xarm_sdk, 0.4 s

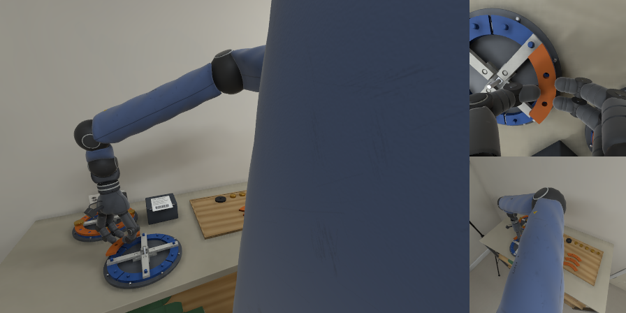R 771 229 42, -8 -5 -100, 81 58 -9, 18, tips 0 -22 159, 15 19 160, -15 19 160. Base. Camera 64 229 491, 82 -51 -26, -53 -85 -1
arm.set_servo_cartesian([771.3, 228.5, 42.4, -174.6, -0.3, 125.7])
arm.set_gripper_position(102)
arm.move_thumb(0.0, -22.0, 158.6)
arm.move_index(15.2, 18.9, 159.6)
arm.move_middle(-15.2, 18.9, 159.9)
base.move(0.0, 0.0, 0.0)

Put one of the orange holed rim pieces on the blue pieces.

arm.set_servo_cartesian([770.4, 228.5, 38.9, -174.9, -0.3, 125.7])
arm.set_gripper_position(21)
arm.move_thumb(0.0, -15.2, 154.7)
arm.move_index(15.2, 13.2, 157.2)
arm.move_middle(-15.2, 13.1, 157.6)
